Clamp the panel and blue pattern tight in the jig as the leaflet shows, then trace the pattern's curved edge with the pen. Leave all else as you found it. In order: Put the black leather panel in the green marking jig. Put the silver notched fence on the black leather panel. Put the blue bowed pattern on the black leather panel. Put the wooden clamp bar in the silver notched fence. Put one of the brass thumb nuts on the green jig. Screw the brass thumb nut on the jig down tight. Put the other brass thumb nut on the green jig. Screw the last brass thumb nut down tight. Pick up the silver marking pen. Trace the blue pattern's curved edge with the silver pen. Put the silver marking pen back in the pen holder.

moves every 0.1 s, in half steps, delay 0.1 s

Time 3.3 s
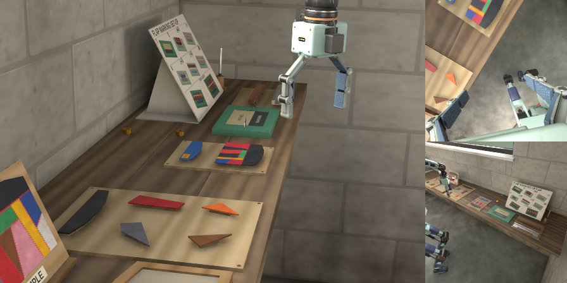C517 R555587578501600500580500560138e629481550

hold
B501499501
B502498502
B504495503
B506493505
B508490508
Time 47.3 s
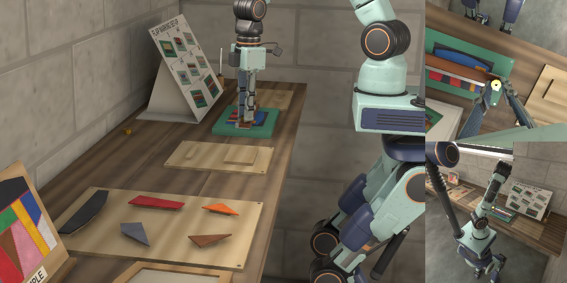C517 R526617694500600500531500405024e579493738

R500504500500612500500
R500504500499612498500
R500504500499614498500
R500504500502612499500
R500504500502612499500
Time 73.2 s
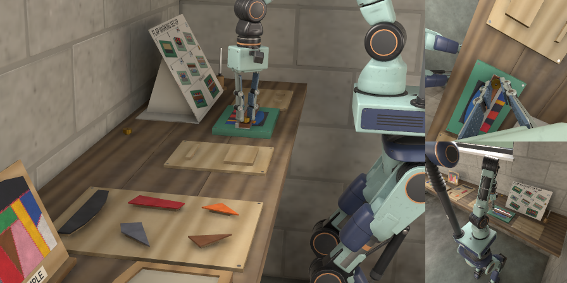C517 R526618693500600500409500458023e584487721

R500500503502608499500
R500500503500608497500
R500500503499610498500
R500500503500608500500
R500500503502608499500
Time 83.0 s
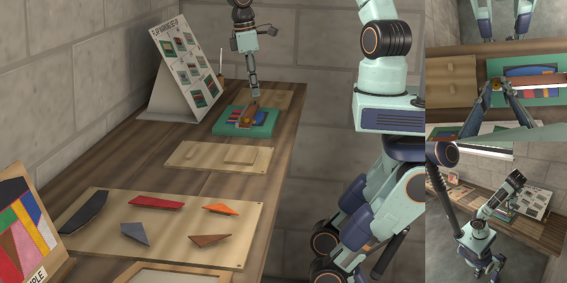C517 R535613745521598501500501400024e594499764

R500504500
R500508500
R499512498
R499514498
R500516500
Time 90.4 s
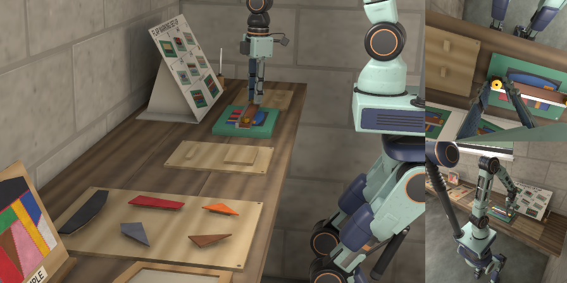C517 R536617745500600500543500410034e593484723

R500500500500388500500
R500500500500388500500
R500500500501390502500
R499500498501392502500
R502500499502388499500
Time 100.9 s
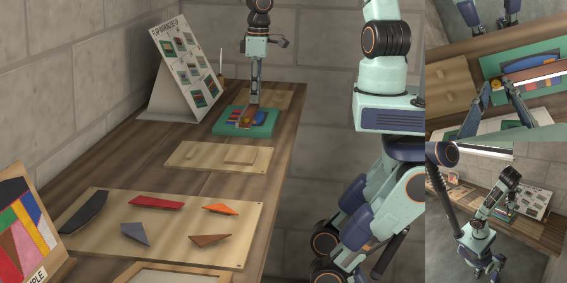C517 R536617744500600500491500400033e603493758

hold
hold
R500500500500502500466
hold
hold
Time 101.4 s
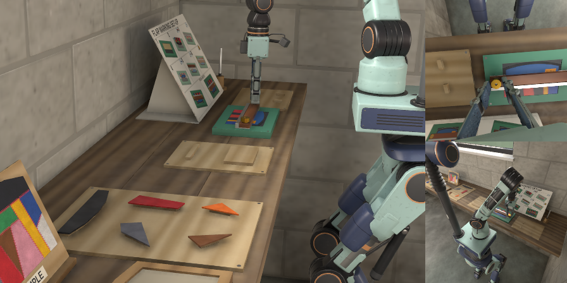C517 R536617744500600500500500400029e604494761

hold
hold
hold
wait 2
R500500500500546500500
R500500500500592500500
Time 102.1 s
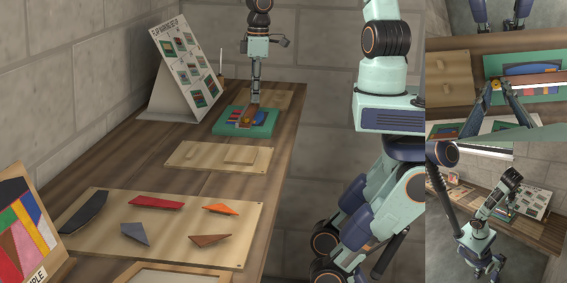C517 R536617744500600500486500401023e603493759

R500502500500608500500
R500502500500610500500
R500502500500608500500
R500502500499608498500
R500502500499608498500
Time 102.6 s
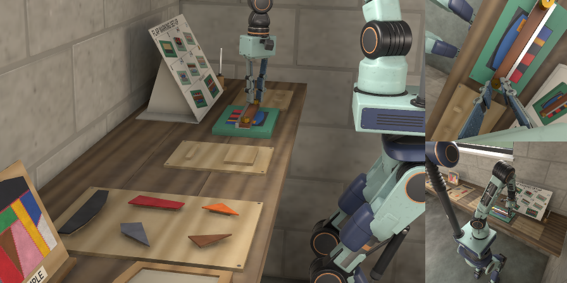C517 R536617744500600500408500461023e600487746

R500502500500610500500
R500502500500610500500
R500502500499610498500
R498502501499610498500
R498502501499608498500
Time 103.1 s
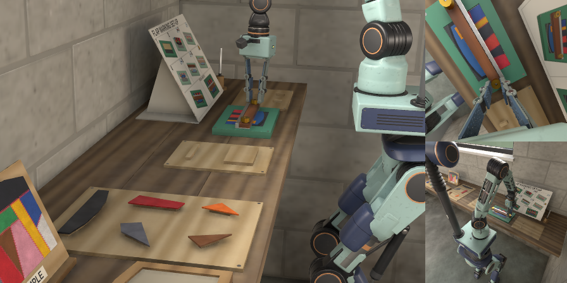C517 R536617744500600500420500560023e598485738

R498502501500608500500e493498485
R498502501500610500500
R498500501499610498500
R498500501499610498500
R498500501500608500500
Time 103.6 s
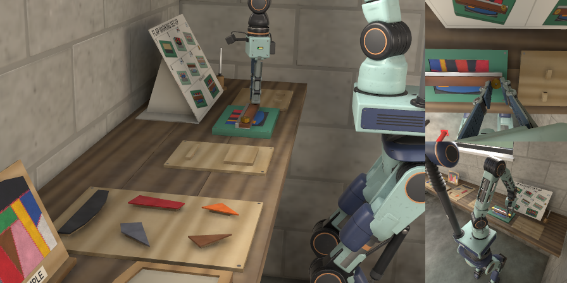C517 R536617744500600500511500599023e596484733

R498500501500610500500
R498500501500608500500
R500500503500610500500
R500500503500608500500
R500500503500610500500
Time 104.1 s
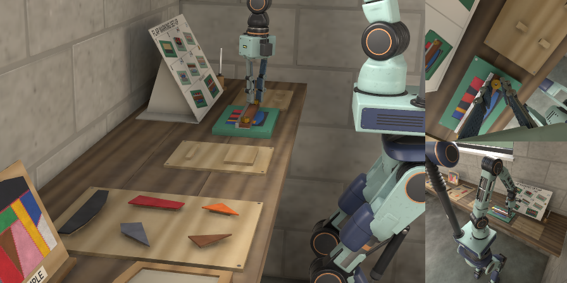C517 R536617744500600500591500540023e594484728

R500500503500608500500e499500493
R500500503500610500500
R500500503500610500500
R500500503500610500500
R500500503500608500500
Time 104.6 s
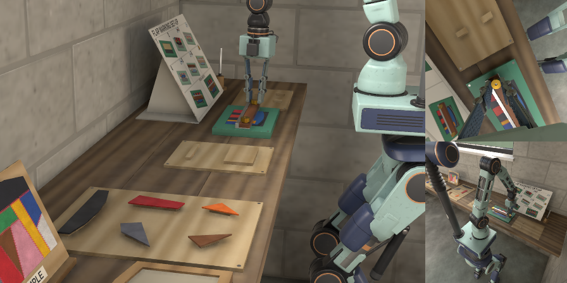C517 R536617744500600500587500451023e593484726

R500500503500610500500
R500500503500608500500
R500500503500602500500
R500500503500578500500
R500500503500550500500
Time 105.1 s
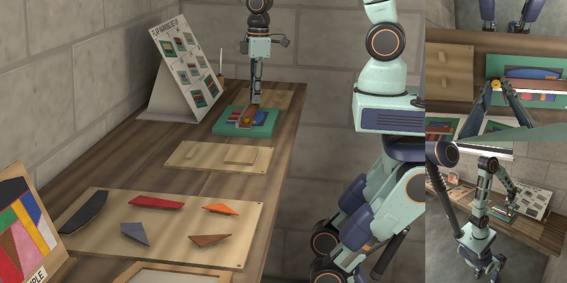C517 R536617744500600500501500400023e592484721

R500500503500536500500
R500500503500534500500
R500500503500532500500
R500502503500534500500e490502478
R503502503499534498500e479504455
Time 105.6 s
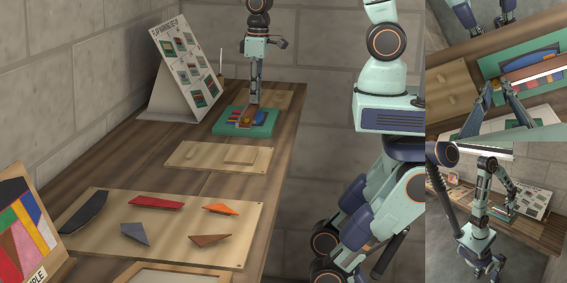C517 R536617744500600500471500404023e592484720

R503502503500536500500e474508439
R503502503502536499500e472512433
R503502503502536499500e469518430
R503502503502536499500e467524427
R503502503502536499500e465530425
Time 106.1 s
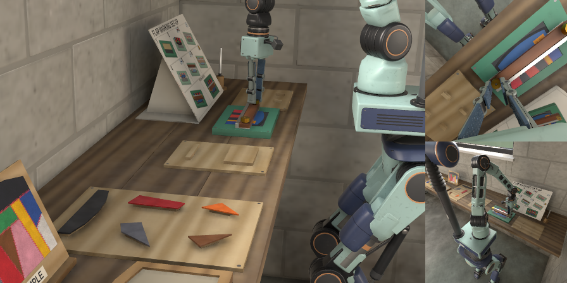C517 R536617744499600499437499422023e584488701

R501500504502524499500e474524446
hold
hold
R501500504502500499510
hold
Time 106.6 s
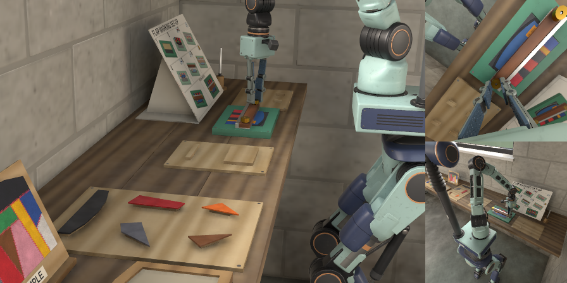C517 R536617744499600499429499430025e580490695

hold
R502502499
R502502499502496499500
R502502499502462499500e497500497
R502500499500418500500
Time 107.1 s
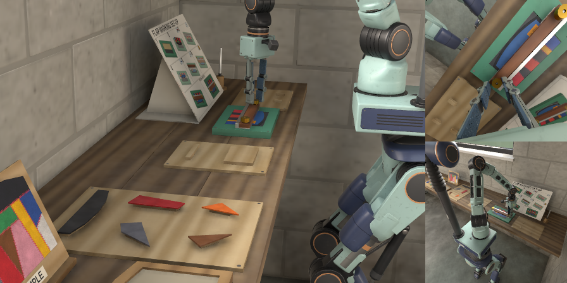C517 R536617745500600500432500426033e580491694

R500500500500396500500
R500500503500392500500
R499500498500390500500
R499498498500390500500
R500498500500388500500
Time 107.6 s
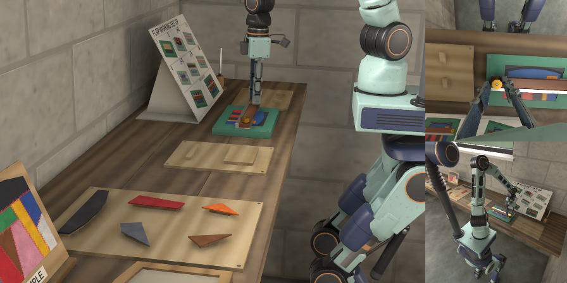C517 R536618744500600500524500403033e584487702

R500500500500392500500
R500500500500392500500
R500500500500392500500
R500500500500392500500
R500500500500392500500
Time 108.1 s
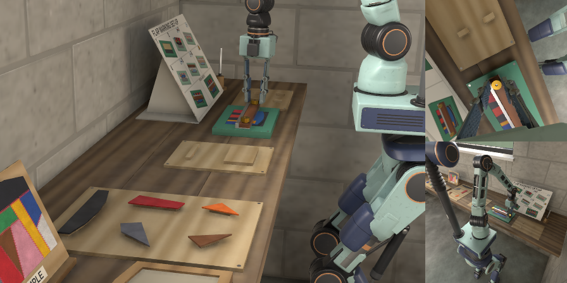C517 R536618744500600500596500472033e587485710

R500500500500392500500
R500500500500390500500
R500500500500390500500
R500500500500392500500
R500500500500392500500
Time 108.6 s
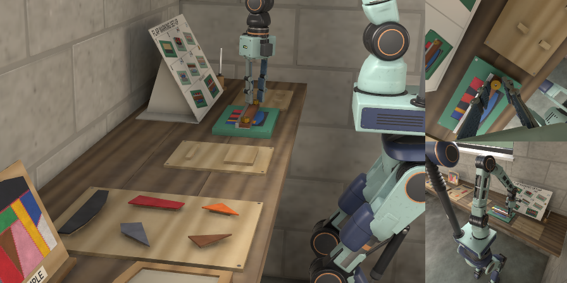C517 R536618744500600500566500575033e590484716

R500500500500390500500
R500500500500390500500
R500500500501390502500
R500500500501392502500
R502500499502390499500
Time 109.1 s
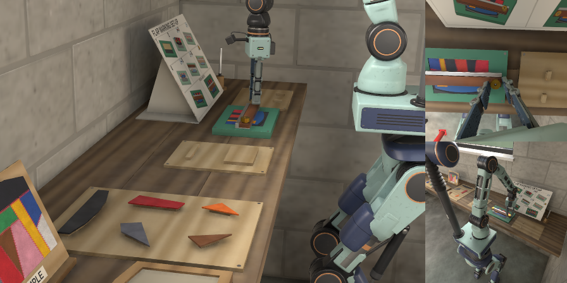C517 R536617744499600500469500595033e591484721

R500500500502388499500
R499500498500390500500
R500500500500392500500
R500500500500390500500
R500500500500388500500
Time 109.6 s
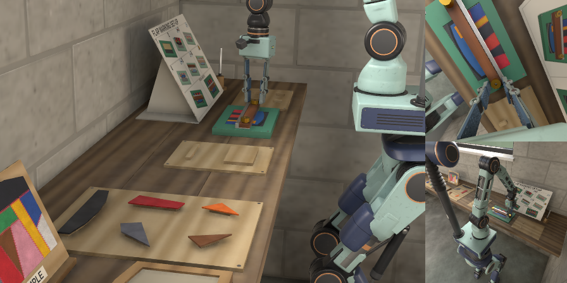C517 R536618744500600500405500532033e592484723

R500500500500390500500e505500506
R500500500500390500500
R500500500501388502500
R500500500501392502500
R500500500500394500500
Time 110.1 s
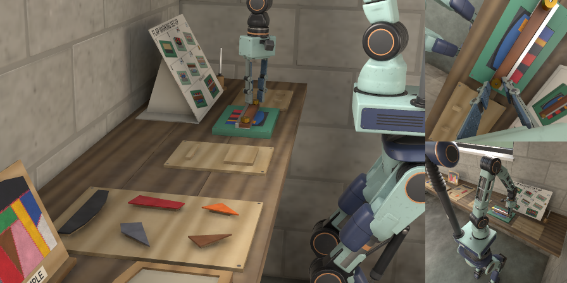C517 R536618744500600500426500433033e594484726

R500500500500418500500e506502521
R500500500500446500500e514504540
R502500499500460500500
R500500500500464500500
R499500498500464500500
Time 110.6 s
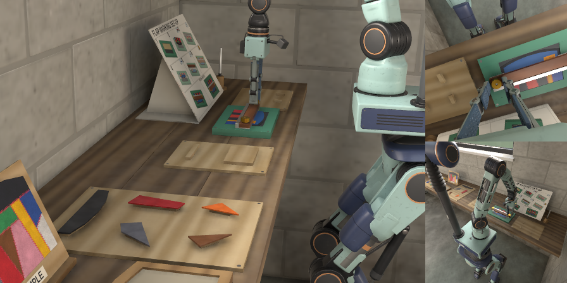C517 R536618744500600500482500402033e597485738

R499498498498464501500e523522579
R497498500498476501500e519518559
hold
hold
R502500499500500500466
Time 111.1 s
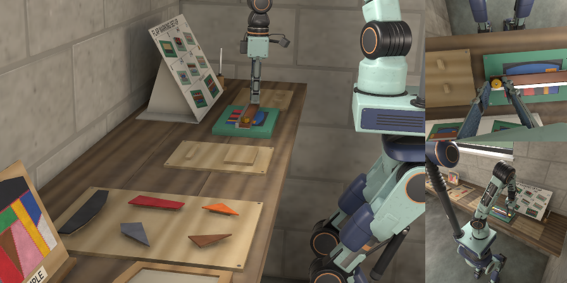C517 R536617744500600500500500400033e601488749

hold
hold
hold
hold
hold
R498500501500546500500e500500503
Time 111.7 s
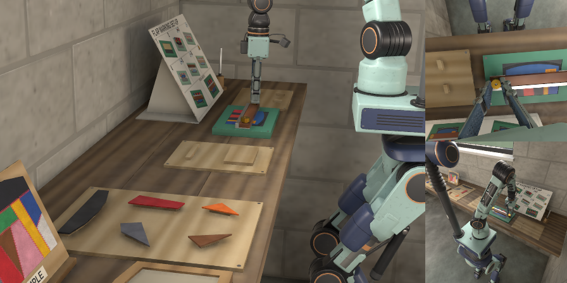C517 R536617744500600500500500400023e601488748

R498500501500592500500
R498500501500606500500
R498500501499608498500
R498500501499610498500
R498500501500610500500
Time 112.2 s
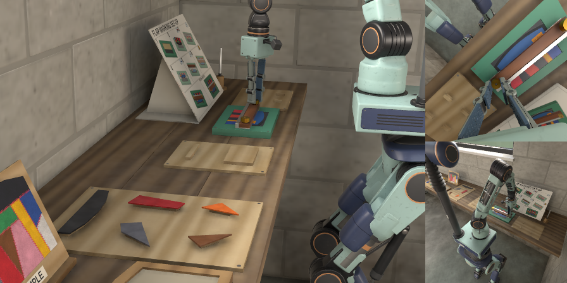C517 R536617744500600500432500427023e599487744

R498500501500610500500
R498500501500610500500
R498500501500610500500
R498500501500610500500
R498500501500608500500
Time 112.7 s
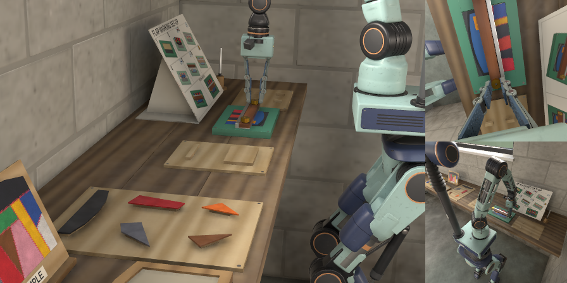C517 R536617744500600500406500533023e597485735

R498500501500608500500
R498500501499610498500
R500500503499608498500
R500500503500608500500
R500500503500610500500
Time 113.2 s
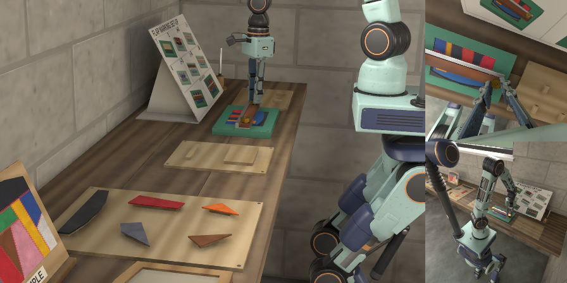C517 R536617744500600500479500598023e595484730

R500500503500610500500
R500500503500610500500
R500500503500610500500
R500500503500612500500
R500500503498608501500
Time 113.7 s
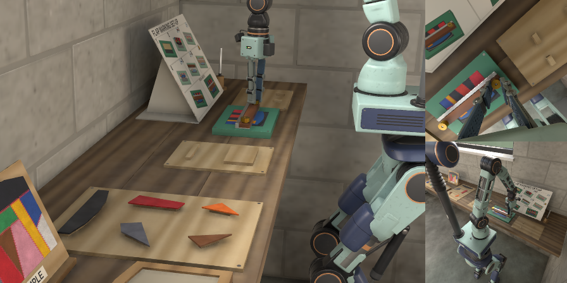C517 R536617744500600500574500567023e593484726

R500500503498610501500
R500500503500610500500
R500500503500608500500
R500500503500610500500e498500494
R500500503500610500500
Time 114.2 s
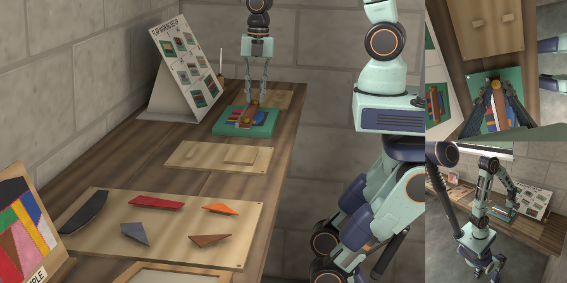C517 R536617744500600500595500470023e592484723

R500500503500608500500
R500500503500610500500
R500500503500612500500
R498500501500610500500
R497500503500600500500
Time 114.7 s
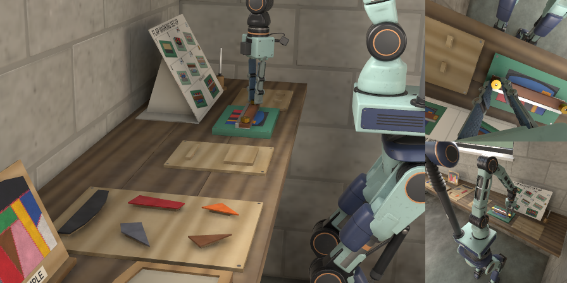C517 R536617744500600500524500403025e591484719

R500500503500588500500
R500500503500570500500
R500500503501538502500
hold
R500500503502502499500
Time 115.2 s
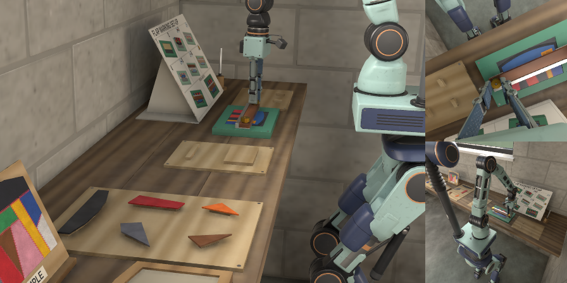C517 R536617744500600500465499406025e590484717

hold
hold
R500500503501500502513
hold
hold
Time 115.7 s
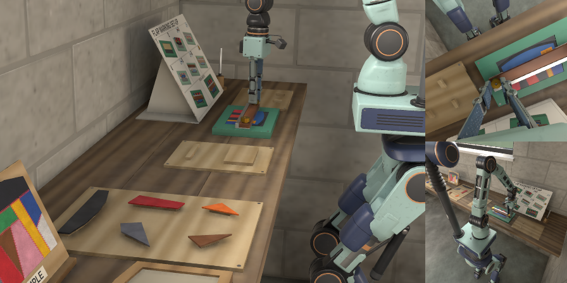C517 R536617744499600500464500407031e590484717

hold
hold
hold
hold
R502484509499490498512
R498470522499474498500
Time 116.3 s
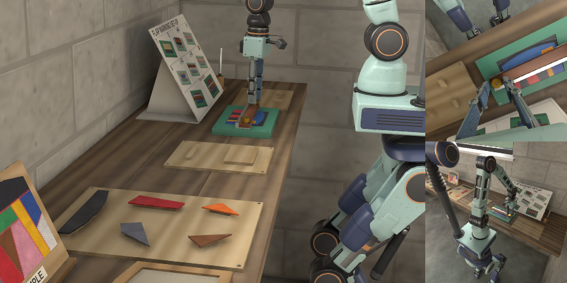C517 R536617744499600500464500407038e590484717

R492476550500444500500
R487490577500416500500
R486496591500402500500
R486496591501398502500
R486496588503398500500
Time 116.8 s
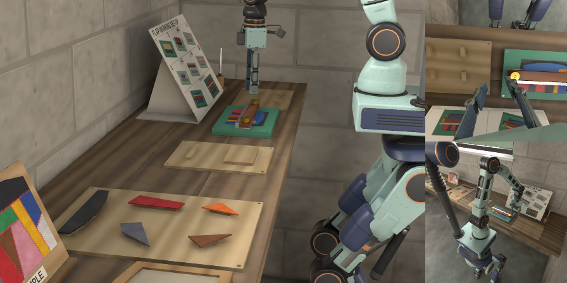C517 R533612762500600499532499405050e588486726

R488496590503398500500
R486496591501398502500
R488494590500398500500
R488494590503400500500
R488496590501400502500
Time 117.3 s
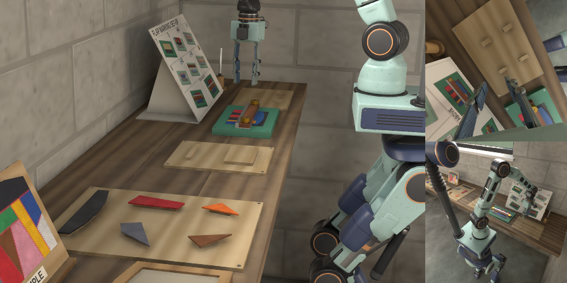C517 R530611785500600499593500463050e584490738

R486496588501398502500
R486496591501398502500
R486496591501398502500
R486496591501398502500
R487496585503402500500
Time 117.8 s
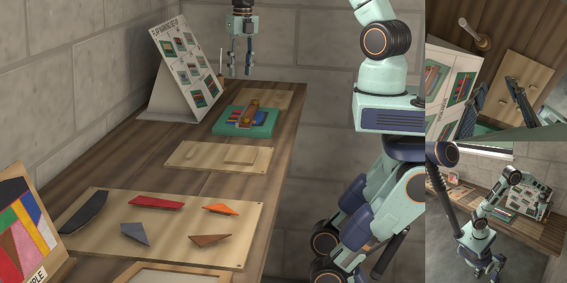C517 R527610810500600499583500556050e583500756

R487496583503406500500
R490496567501424502500
R495498548501446502500
R498498522501472502500
hold
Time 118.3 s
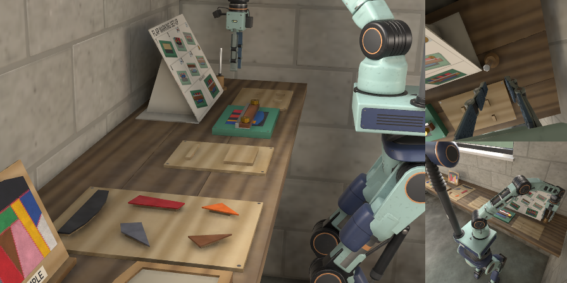C517 R524609830500600499519501598050e582512771

hold
hold
R478500502502500499480
R461502506
R454504506
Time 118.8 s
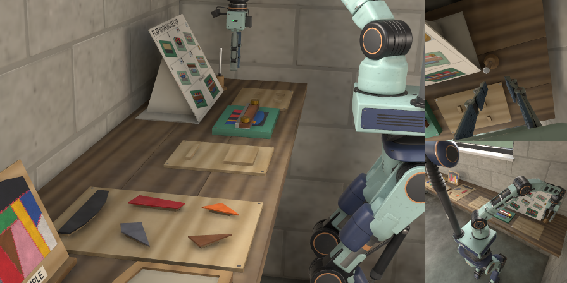C517 R522608830500600500518500598050e581512771

R458502508
R462500507501502502500
R468500505
hold
R496500501
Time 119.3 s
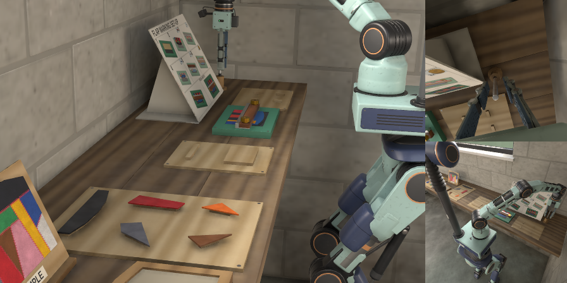C517 R511609832500600500519500598030e573522773

R500500500
R498500501500500500470
hold
hold
hold
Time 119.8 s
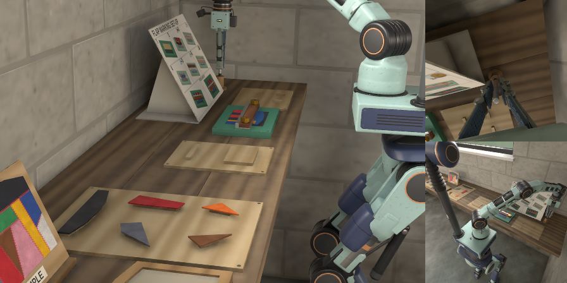C517 R510609832500600500519500598009e573522773

hold
hold
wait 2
R500476500
R502448499
R506428485
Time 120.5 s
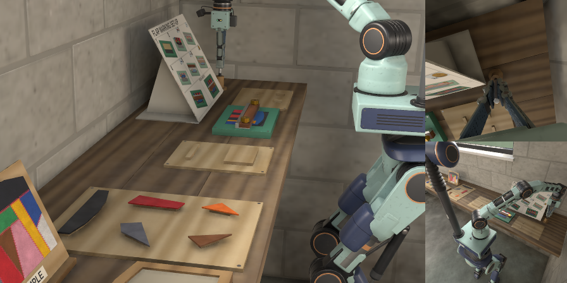C517 R510607832500600500519500598008e573521773

R511428466
R521452434
R531484408
R535498397
R537500393
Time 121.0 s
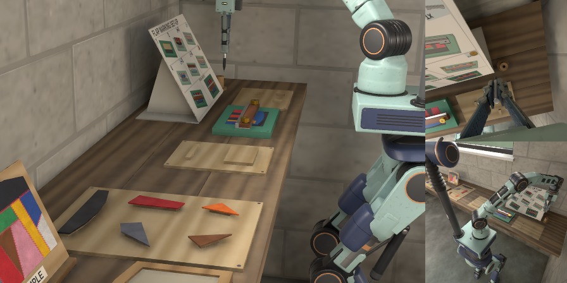C517 R515593819500600501519499598008e580505762

R537500396
R537500396e543452445
R536500394
R538500395
R535500397
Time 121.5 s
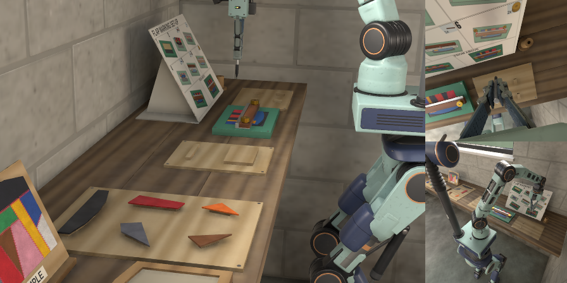C517 R526593787499600501519499598008e595487741

R535500397
R536500394
R536500394
R537500396
R535500400
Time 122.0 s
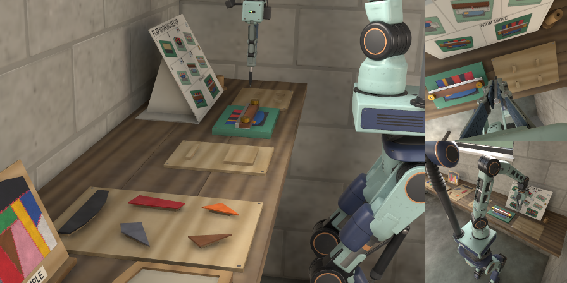C517 R535594761499600501519499598008e604481727

R533504404
R529510412
R519526438
R508540465
R500544487
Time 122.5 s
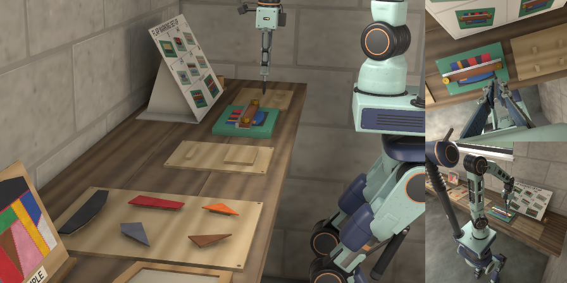C517 R543596737500600501519499598008e613479716

R497538497
R497522500
hold
hold
hold
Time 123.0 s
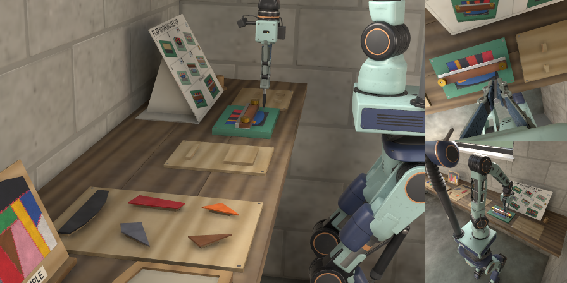C517 R542604735500600500519500598008e609479719

R500506500
R500512500
R500512500
R498510501
hold
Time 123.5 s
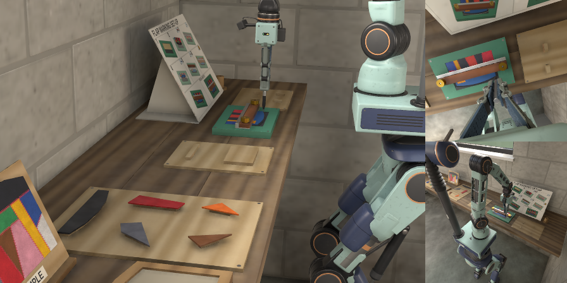C517 R542606735500600500519500598008e608480720

hold
R499506496
R500506490
R502506486
R502506483
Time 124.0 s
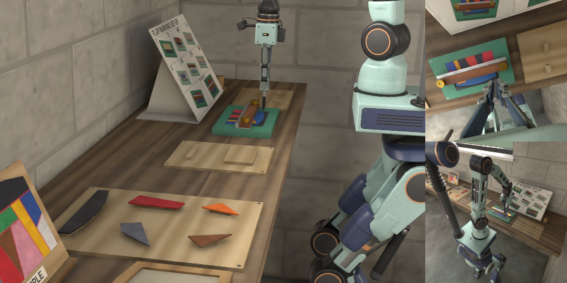C517 R542606735500600501519499598008e608480719

R502506483
R502506483
R502506483
R500506484
R500506484
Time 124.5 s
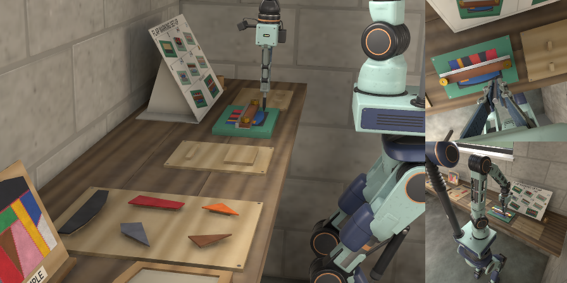C517 R542606731500600501519499598008e608479719

R500506484
R500506484
R500506484
R500506484
R499506483
